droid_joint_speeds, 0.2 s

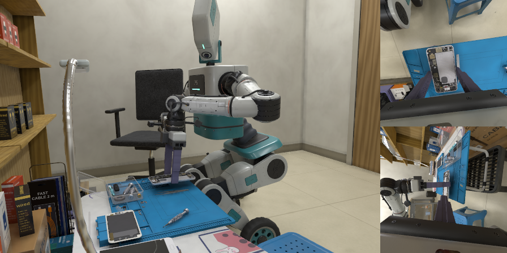R joints 33 20 -68 120 -140 41 -89, 329 187 108, 18 92 -35, -7 -34 -94, 0. L joints 40 75 -45 124 73 -88 45, 382 343 43, 12 0 -99, -3 100 0, 77. Torso joints 20. Camera 631 1286 373, -32 -93 -16, -94 33 -3

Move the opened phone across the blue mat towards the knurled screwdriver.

[0.00, 0.00, 0.00, 0.00, 0.00, 0.00, 0.00, 1.00, -0.16, 0.43, 0.07, -0.14, 0.23, 0.34, -0.43, 0.48, 0.000]
